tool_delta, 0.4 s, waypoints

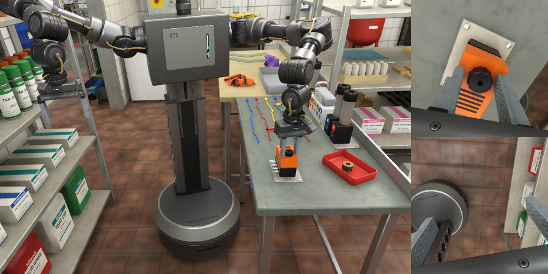R -482 400 858, 0 100 0, -97 0 -25, 110. L 273 555 833, 0 100 0, -99 0 -17, 38. Base. Camera 660, -2 50 86, 100 4 0

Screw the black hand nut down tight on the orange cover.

R501500501 L500501500500500493480 B500500500
